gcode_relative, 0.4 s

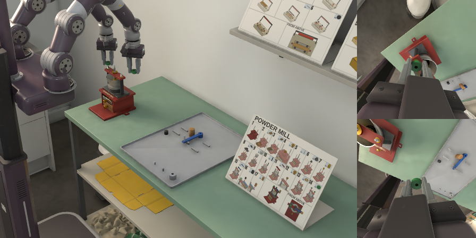R 460 -140 1148, 1 0 -100, 63 -78 0, 28. L 494 138 1075, 0 -1 -100, 72 -70 0, 27. Base. Camera -819 -2027 2276, 54 66 -52, 78 -63 0

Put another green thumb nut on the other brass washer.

T1 G91 G1 X0.0 Y0.0 Z0.0 A0.0 B0.0 C0.0 S0.5
T2 G91 G1 X-2.4 Y-2.7 Z-5.9 A0.0 B0.0 C0.0 S17.2
